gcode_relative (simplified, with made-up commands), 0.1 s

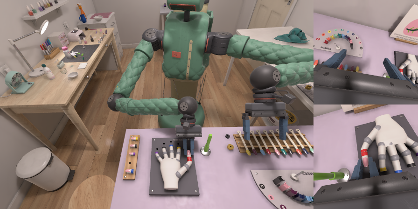R 812 139 33, 67 16 -72, 25 -97 1, 18. L 775 389 191, 68 16 -72, 24 -97 1, 110. Base. Camera 1156 131 675, -67 -24 -71, -27 96 -7

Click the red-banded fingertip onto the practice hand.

T1 G91 G1 X-0.2 Y0.0 Z0.8 A0.0 B0.1 C0.0 S0.0
T2 G91 G1 X-0.4 Y0.0 Z0.3
